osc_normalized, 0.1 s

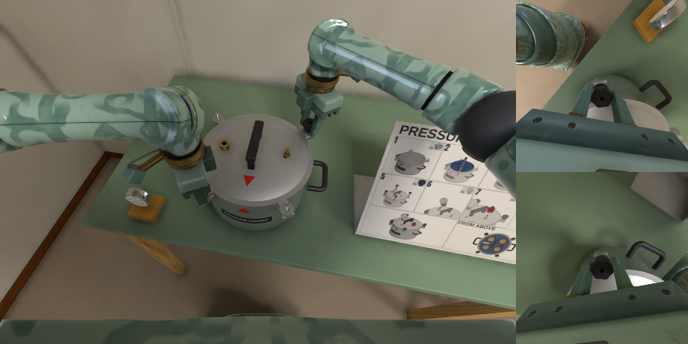R 573 -132 174, 0 0 -100, -88 -47 0, 34. L 382 122 176, 0 0 -100, 94 34 0, 35. Base. Head 0 56. Camera 132 0 618, 56 0 -83, 0 -100 0

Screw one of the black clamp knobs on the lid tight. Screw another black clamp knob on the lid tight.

[0.000, 0.000, 0.000, 0.000, 0.000, -0.297, 1.00, 0.003, 0.002, -0.001, 0.000, 0.000, -0.301, 1.00, 0.000, 0.000, 0.000, 0.000, 0.000]
